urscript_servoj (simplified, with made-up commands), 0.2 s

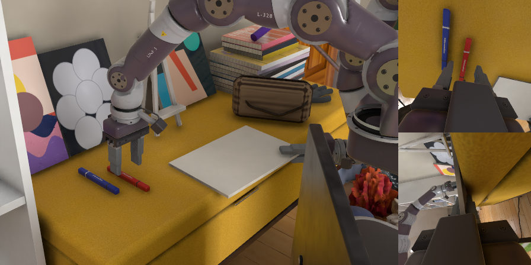R joints -17 65 81 55 -31 -108 79, 348 15 6, 69 73 0, 0 -1 -100, 12. L joints 20 60 14 62 3 39 -23, 560 367 46, 8 0 -100, -1 -100 0, 52. Torso joints 389. Camera -179 974 612, 58 -68 -46, -75 -66 2
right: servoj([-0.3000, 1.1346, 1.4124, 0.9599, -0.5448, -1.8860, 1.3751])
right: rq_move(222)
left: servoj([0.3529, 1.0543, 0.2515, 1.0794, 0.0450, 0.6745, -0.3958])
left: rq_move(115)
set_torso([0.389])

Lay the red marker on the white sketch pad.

right: servoj([-0.3003, 1.1389, 1.4105, 0.9553, -0.5453, -1.8890, 1.3758])
right: rq_move(254)
left: servoj([0.3535, 1.0562, 0.2524, 1.0774, 0.0395, 0.6667, -0.3924])
